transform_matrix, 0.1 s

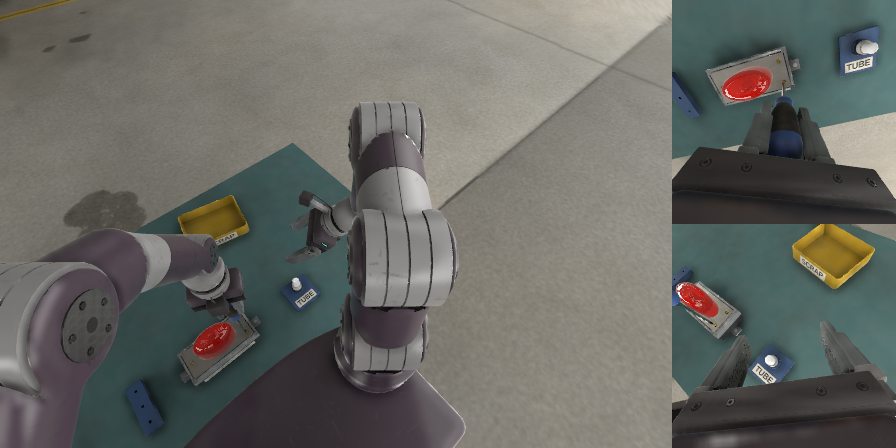R 385 -257 179, 51 52 -68, 72 -69 1, 85. L 334 -50 195, 0 0 -100, -44 -90 0, 30. Base. Camera -4 -50 864, 43 -38 -82, -66 -75 0
right matrix: 0.469 0.719 0.512 0.385 0.495 -0.695 0.522 -0.257 0.731 0.009 -0.682 0.179; gripper: 0.085
left matrix: 0.900 -0.436 -0.004 0.334 -0.436 -0.900 0.002 -0.050 -0.005 0.000 -1.000 0.195; gripper: 0.030
base: 0.000 0.000 0.000

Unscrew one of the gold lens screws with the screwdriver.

right matrix: 0.469 0.719 0.512 0.385 0.495 -0.694 0.522 -0.257 0.731 0.009 -0.682 0.179
left matrix: 0.900 -0.436 -0.002 0.333 -0.436 -0.900 0.001 -0.050 -0.003 0.000 -1.000 0.192; gripper: 0.021
